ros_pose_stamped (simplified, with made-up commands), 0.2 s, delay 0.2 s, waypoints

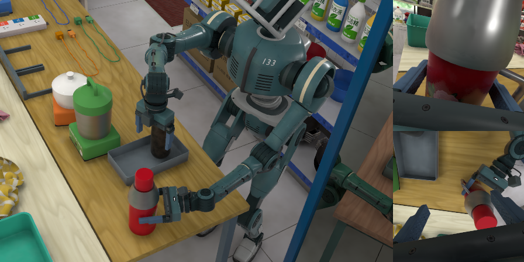R 584 -46 302, 0 0 -100, -4 100 0, 104. L 684 3 93, 73 -68 -8, -68 -73 0, 94. Base. Camera 1464 684 1384, -62 -41 -67, -62 78 10
right_pose: {position: {x: 0.5836, y: -0.0462, z: 0.3018}, orientation: {x: -0.021, y: 1.000, z: 0.000, w: 0.001}}
right_gripper: {position: 0.1037}
left_pose: {position: {x: 0.6845, y: 0.0025, z: 0.0928}, orientation: {x: 0.686, y: -0.269, z: 0.629, w: 0.248}}
left_gripper: {position: 0.0945}
base: {forward: 0.0000, left: 0.0000, turn_left: 0.000}

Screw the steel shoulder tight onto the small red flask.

right_pose: {position: {x: 0.5835, y: -0.0461, z: 0.3017}, orientation: {x: -0.022, y: 1.000, z: -0.002, w: 0.000}}
left_pose: {position: {x: 0.6842, y: 0.0025, z: 0.0918}, orientation: {x: 0.686, y: -0.268, z: 0.629, w: 0.249}}
left_gripper: {position: 0.1042}
base: {forward: 0.0002, left: -0.0006, turn_left: 0.000}
